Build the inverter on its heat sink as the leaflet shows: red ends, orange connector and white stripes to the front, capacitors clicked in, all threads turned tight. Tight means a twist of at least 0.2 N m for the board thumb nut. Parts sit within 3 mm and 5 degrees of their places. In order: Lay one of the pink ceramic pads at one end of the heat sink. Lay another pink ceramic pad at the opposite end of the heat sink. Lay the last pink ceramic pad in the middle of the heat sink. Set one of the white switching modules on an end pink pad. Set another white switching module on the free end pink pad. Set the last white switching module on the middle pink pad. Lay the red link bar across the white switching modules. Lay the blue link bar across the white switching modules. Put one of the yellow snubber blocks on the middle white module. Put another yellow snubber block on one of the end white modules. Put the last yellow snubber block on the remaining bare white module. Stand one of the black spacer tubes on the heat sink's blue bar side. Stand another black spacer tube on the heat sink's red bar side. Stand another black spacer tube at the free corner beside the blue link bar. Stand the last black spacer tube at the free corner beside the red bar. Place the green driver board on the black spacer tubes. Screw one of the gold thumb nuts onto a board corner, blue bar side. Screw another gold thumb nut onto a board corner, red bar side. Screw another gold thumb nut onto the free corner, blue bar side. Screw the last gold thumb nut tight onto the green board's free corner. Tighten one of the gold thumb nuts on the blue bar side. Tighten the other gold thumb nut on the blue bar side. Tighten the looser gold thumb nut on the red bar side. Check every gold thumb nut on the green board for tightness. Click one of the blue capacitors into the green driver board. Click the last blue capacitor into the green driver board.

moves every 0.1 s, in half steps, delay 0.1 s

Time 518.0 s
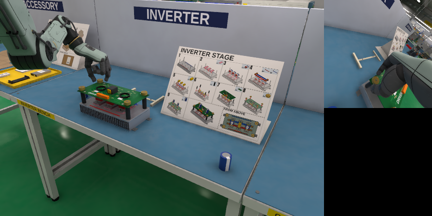C527 R430596509504600500600496508021t519528649i520584650m508552589r487548580e408547415

R499500498501440502500
R499500498501440502500
R502500499502438499500
R502500499502438499500
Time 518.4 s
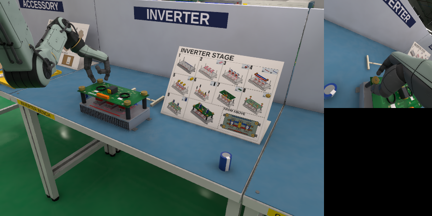C527 R430596509504600502585496553021t519528649i520584650m508552589r487548580e411553402

R500502500501438502500
R500502500501438502500
R500500500501438502500
R503500501501440502500
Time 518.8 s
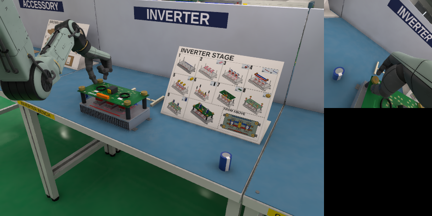C527 R430596509503600503551496586021t519528649i520584650m508552589r487548580e415556394

R503502501501442502500
R500502500501442502500
R500500500501442502500
R501500502501440502500
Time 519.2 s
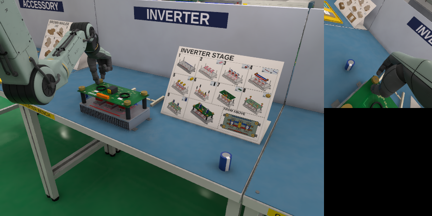C527 R430596509501600504508496600021t519528649i520584650m508552589r487548580e419556393

R501500502500438500500
R503502501498438501500
R503502501498438501500
R501500502499450503500
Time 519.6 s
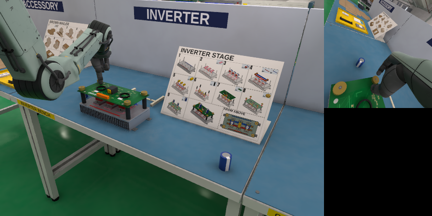C527 R430596509499600504462496592021t519528649i520584650m508552589r487548580e424553400

R500500500499476503500
hold
R499500498500500500500
hold
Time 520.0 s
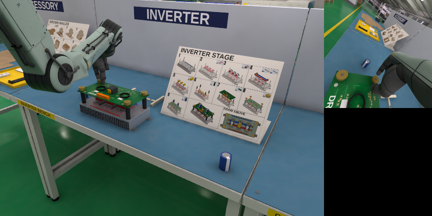C527 R430596510497600504447495585020t519528649i520584650m508552589r487548580e426552403

hold
Rt500504500i500498500
Rt500506500i500496500
hold
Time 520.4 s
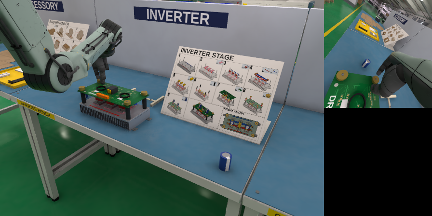C527 R430596510498600504447495585018t520530649i520583650m508552589r487548580e426552403

Rt500505500i500496500
Rt500505500i501496500
Ri501496500
Rt500500499i500496500
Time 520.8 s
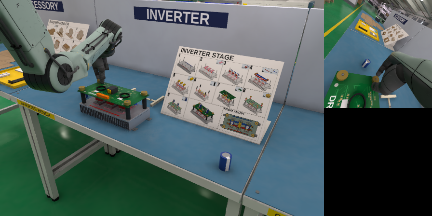C527 R430596509498600504447495585010t520536649i521578650m508552589r487548580e426552403

Ri500496500
Rt500506499i500497499
Rt501514497i502491497m500500497r500500497
Rt502521494i503484494m500500496r500500496
